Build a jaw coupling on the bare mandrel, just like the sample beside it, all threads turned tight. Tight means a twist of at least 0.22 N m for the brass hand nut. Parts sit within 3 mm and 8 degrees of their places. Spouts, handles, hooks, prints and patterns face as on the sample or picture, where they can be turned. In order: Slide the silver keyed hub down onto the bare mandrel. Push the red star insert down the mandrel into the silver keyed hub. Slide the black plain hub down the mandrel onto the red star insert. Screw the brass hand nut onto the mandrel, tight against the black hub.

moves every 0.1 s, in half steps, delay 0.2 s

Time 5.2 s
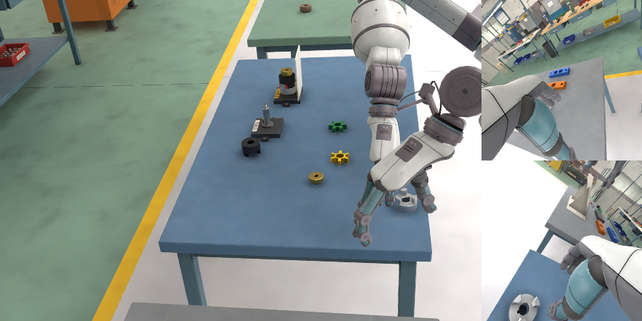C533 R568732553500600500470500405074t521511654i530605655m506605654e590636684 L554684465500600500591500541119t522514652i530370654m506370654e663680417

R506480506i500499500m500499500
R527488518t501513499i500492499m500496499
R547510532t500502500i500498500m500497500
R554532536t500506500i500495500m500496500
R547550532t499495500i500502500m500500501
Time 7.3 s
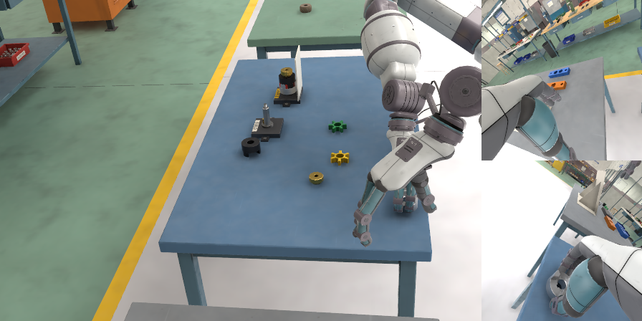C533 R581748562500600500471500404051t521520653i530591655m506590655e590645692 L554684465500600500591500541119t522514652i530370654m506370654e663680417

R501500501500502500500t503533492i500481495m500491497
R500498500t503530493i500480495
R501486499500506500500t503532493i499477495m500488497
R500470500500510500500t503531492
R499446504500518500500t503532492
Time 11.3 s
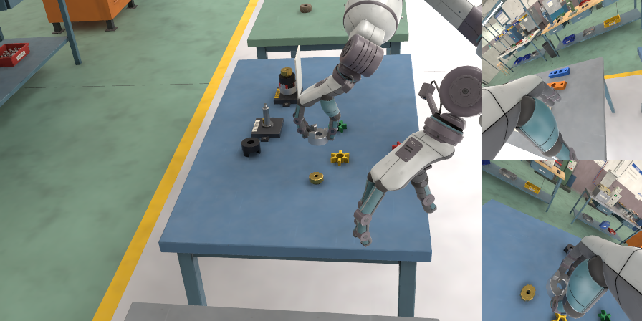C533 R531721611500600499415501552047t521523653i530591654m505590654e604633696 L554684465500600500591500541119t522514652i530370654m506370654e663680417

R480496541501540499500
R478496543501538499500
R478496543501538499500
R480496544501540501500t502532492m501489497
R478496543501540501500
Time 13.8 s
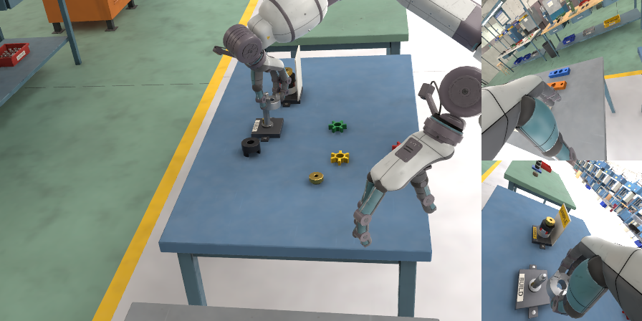C533 R501721668500600500570500571047t520523653i530591654m506590654e585638680 L554684465500600500591500541119t522514652i530370654m506370654e663680417

R486496526500522500500e483510486
R492498517500514500500
hold
R500496503500502500500
hold
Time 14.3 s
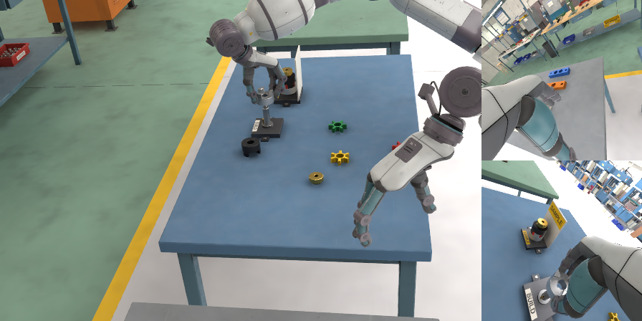C533 R497722676500600500584500554047t520523653i530591654m506590654e582640677 L554684465500600500591500541119t522514652i530370654m506370654e663680417

hold
hold
hold
R503504497
R503514494500498500500
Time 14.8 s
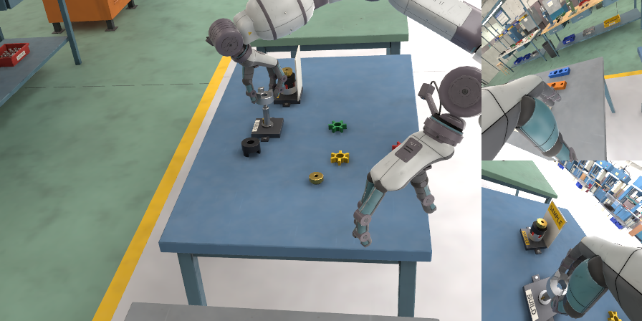C533 R497722676500600500584500553047t520523653i530591654m506590654e582640677 L554684465500600500591500541119t522514652i530370654m506370654e663680417

R503522494
R501526499
R500530500
R500534500
R501538499
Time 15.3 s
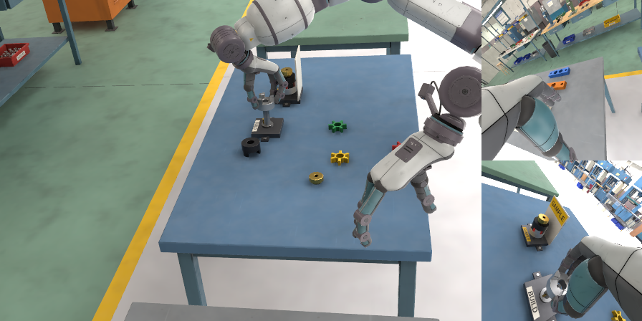C533 R498728675500600500584500554047t520523653i530591654m506590654e581642677 L554684465500600500591500541119t522514652i530370654m506370654e663680417

R503542500
R501542501
R501538501
R500530500
R500518500
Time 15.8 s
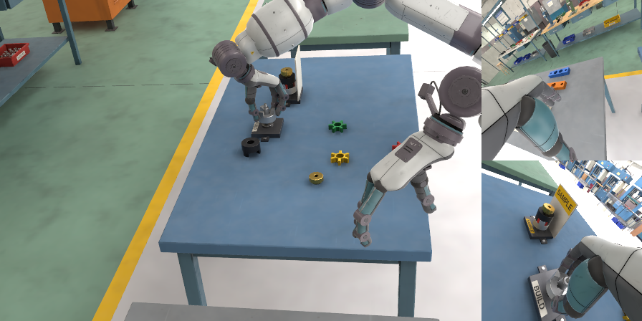C533 R498740675500600500584500554047t520523653i530591654m506590654e579647677 L554684465500600500591500541119t522514652i530370654m506370654e663680417

hold
R501506501
hold
hold
Rt502517497i500489498m500495499
R501504501t501500500i500499500m500499500
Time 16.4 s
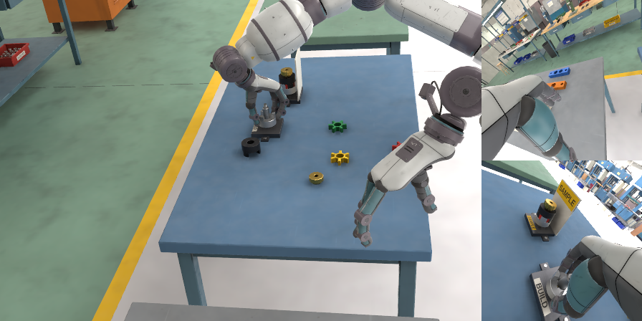C533 R498741675500600500584500554048t520522653i530591654m506590654e578647677 L554684465500600500591500541119t522514652i530370654m506370654e663680417

R501502501t500499500i500501500m500501500
R500500500
R500490500t500501500i500501500m500502500
R500474500t500500499i500501500
R500446500t500496500i500505500m500505500
R503422500t500493500i500509500m500508500
R510408496t501492500i500509500m500509500
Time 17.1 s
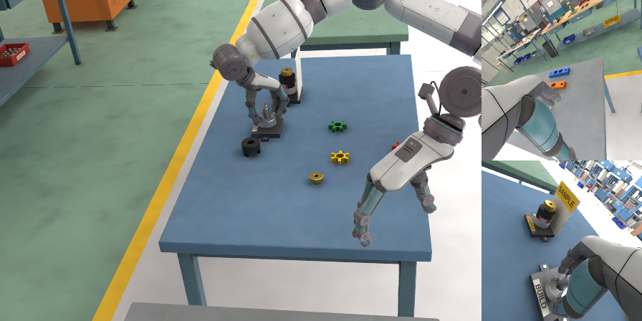C533 R498738675500600500584500554053t521520653i530593655m506592654e579645677 L554684465500600500591500541119t522514652i530370654m506370654e663680417

R520406488500498500500t501496500
R543422475m500503500
R566444463
R583474455m500501500
R588498449499498499500e551456519
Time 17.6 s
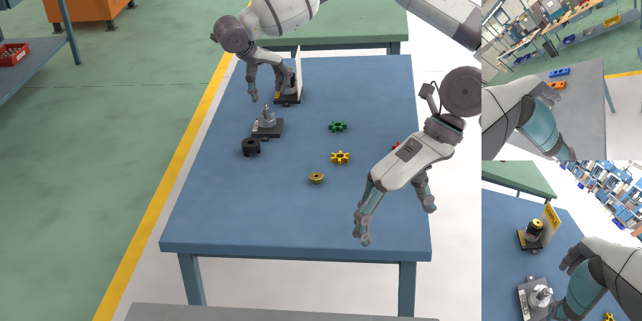C533 R504716671499600500584501555069t521513653i530602655m506602654e589633680 L554684465500600500591500541119t522514652i530370654m506370654e663680417

R591514449e547458512
R592516447
R592516447500500497500
R592516450
R592516450499498496500
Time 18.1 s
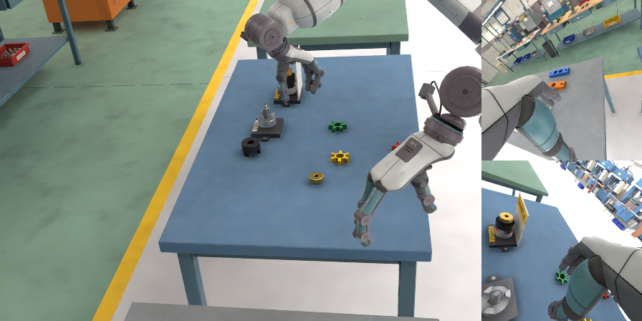C533 R528716659499600500583501556070t521513653i530602655m506603654e602624686 L554684464500600500591500541119t522514652i530370654m506370654e663680417

R591516449
R592516447
R592516447499500499500
R591518449
R591518449499498499500e516502515
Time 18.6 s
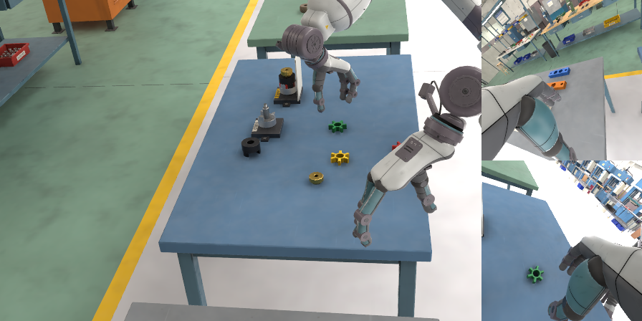C533 R552720646499600500582501557070t521513653i530602655m506603654e611620690 L554684465500600500591500541119t522514652i530370654m506370654e663680417

R592516450e512504514
R594516449
R592516447
R591518449
R581524453499498496500
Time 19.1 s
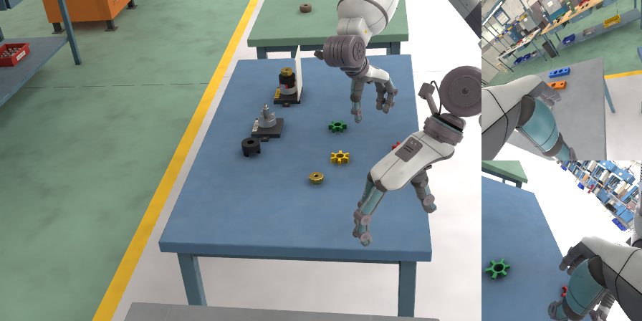C533 R576724633499600500582501558070t521513653i530602655m506603654e615618691 L554684465500600500591500541119t522514652i530370654m506370654e663680417

R570530462e483508495
R543530475e479518502
R520528488e480518503
R506518497
hold
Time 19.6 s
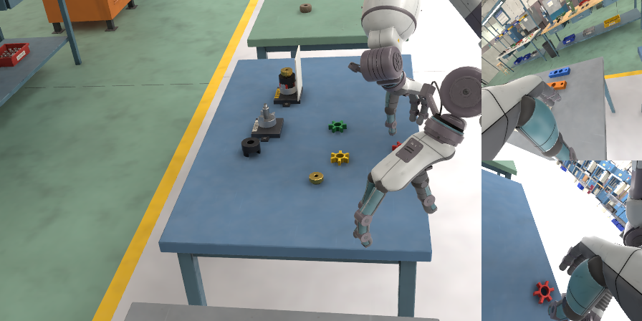C533 R594730623500600500581500559070t521513653i530602655m506603654e612619689 L554684465500600500591500541119t522514652i530370654m506370654e663680417

hold
hold
R499510501
R497522503
R497540506
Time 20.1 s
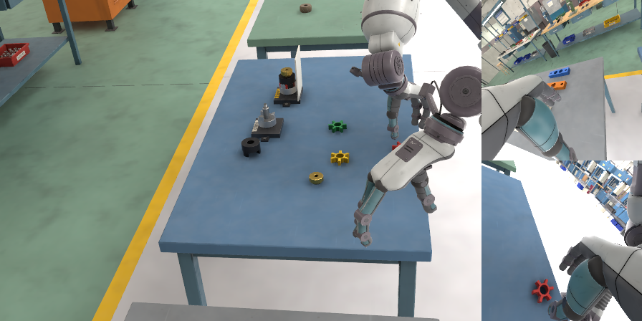C533 R594732623500600500581500558070t521513653i530602655m506603654e611620689 L554684465500600500591500541119t522514652i530370654m506370654e663680417

R497552509
R497554509
R499546507
R500536503
R500526500
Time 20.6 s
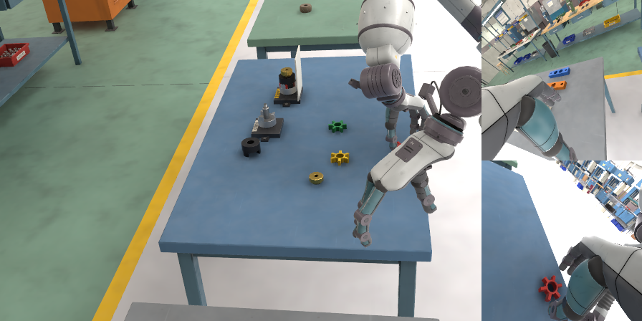C533 R593744625501600500581500559070t521513653i530602655m506603654e604624688 L554684465500600500591500541119t522514652i530370654m506370654e663680417

R500512500
hold
hold
R501500501500498500500t500503500i500498500m500498500
R501500501500496500500t500506500i500495500m500495500
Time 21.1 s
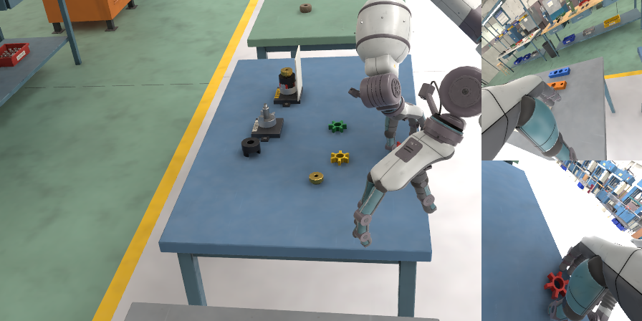C533 R593748625501600500581500559070t521513653i530602655m506603654e602626688 L554684465500600500591500541119t522514652i530370654m506370654e663680417

hold
Rt500505500i500495500m500495500
R500500500500502500500t500504500i500495500m500495500
Rt500504500
R500500500500502500500t500499500i500499500m501500500
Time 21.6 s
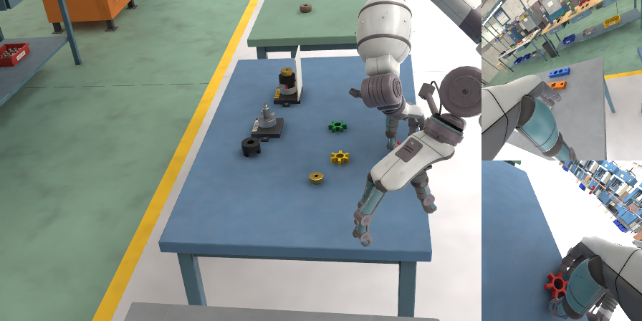C533 R594748625501600500580500560056t522520653i530596655m506596654e602626688 L554684465500600500591500541119t522514652i530370654m506370654e663680417

Rt500504500i500497500m500499500
R500488500t500507499i500495499m500498499
R499472501t500510499i500494499m500497499
R489448506500494500500i500494499
R476432513500490500500t501508499i500493499m500497500
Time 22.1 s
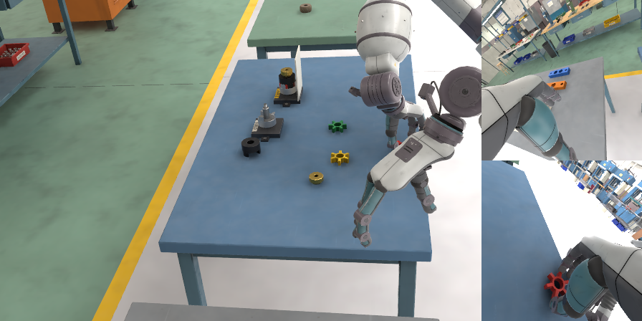C533 R593745626500600500581500559050t521523653i530593654m506593654e604625689 L554684465500600500591500541119t522514652i530370654m506370654e663680417

R450438526500486500500t501505500i500494500
R424456541501484501500t501503500i500496500
R408472550501484501500t501501500m500500501
R402482550501482501500t501500500i499498500
R402486550501482501500t500499500i499499500m500501501e492510503
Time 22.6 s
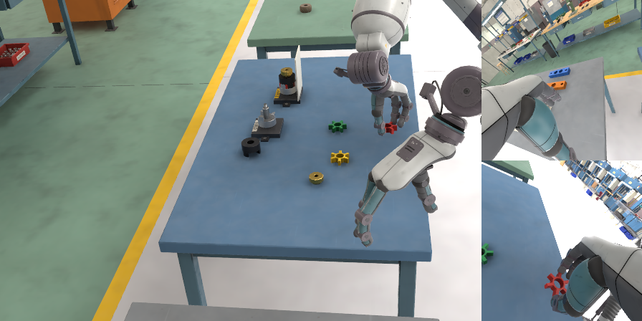C533 R579732633500600499573500568045t521525653i530591655m506590654e611624694 L554684465500600500591500541119t522514652i530370654m506370654e663680417

R403486551501482501500m500501500e492508500
R405484553501482501500
R403486551501482501500t500502500i500498500m500499500
R403486551503482503500t500502500
R402486553503482503500e483502489
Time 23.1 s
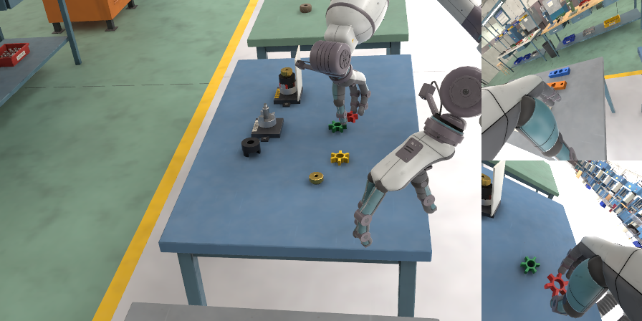C533 R553728646501600499561500579047t521524653i529591655m506591654e608628695 L554684465500600500591500541119t522514652i530370654m506370654e663680417

R403486551500482503500t500501500e485480469
R402484550500482503500i500499500e484478465
R402484550501482504500e478494474
R402486553501482504500
R402488553503482503500
